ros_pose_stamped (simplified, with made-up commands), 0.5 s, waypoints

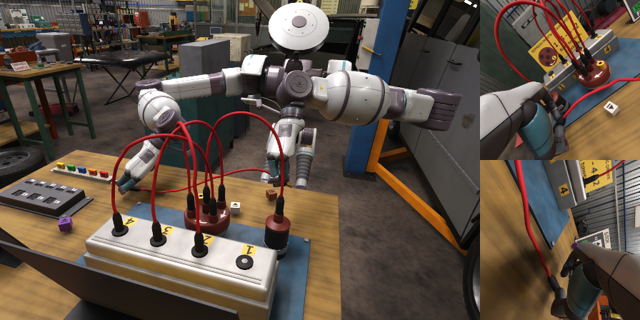R 815 -428 20, 0 -62 -79, 100 0 0, 14, tips 24 34 133, 26 83 136, 9 55 92. L 803 68 132, 0 12 -99, -100 0 0, 5, tips 25 -38 133, 27 -71 135, 9 -56 78. Base. Camera 1450 140 536, -85 -25 -47, -29 96 2
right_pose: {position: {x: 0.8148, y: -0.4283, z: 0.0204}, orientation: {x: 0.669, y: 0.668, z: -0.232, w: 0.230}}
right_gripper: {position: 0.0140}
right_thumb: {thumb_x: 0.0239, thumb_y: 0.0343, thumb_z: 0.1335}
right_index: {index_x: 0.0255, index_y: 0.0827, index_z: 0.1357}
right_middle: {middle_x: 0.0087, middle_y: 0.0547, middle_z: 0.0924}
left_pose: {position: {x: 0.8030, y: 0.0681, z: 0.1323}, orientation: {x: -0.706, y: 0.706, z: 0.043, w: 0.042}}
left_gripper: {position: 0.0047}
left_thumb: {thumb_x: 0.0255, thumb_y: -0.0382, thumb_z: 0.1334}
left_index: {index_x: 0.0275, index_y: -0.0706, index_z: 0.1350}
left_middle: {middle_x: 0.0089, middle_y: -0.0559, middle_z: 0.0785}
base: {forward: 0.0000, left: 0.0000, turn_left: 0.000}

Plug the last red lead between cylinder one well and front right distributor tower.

right_pose: {position: {x: 0.8145, y: -0.4279, z: 0.0040}, orientation: {x: 0.675, y: 0.664, z: -0.230, w: 0.224}}
right_gripper: {position: 0.0146}
right_thumb: {thumb_x: 0.0240, thumb_y: 0.0342, thumb_z: 0.1335}
right_index: {index_x: 0.0252, index_y: 0.0827, index_z: 0.1356}
right_middle: {middle_x: 0.0087, middle_y: 0.0547, middle_z: 0.0921}
left_pose: {position: {x: 0.8028, y: 0.0680, z: 0.1326}, orientation: {x: -0.706, y: 0.706, z: 0.043, w: 0.042}}
left_gripper: {position: 0.0000}
left_thumb: {thumb_x: 0.0268, thumb_y: -0.0470, thumb_z: 0.1303}
left_index: {index_x: 0.0289, index_y: -0.0629, index_z: 0.1305}
left_middle: {middle_x: 0.0089, middle_y: -0.0557, middle_z: 0.0782}
base: {forward: -0.0001, left: 0.0000, turn_left: 0.000}
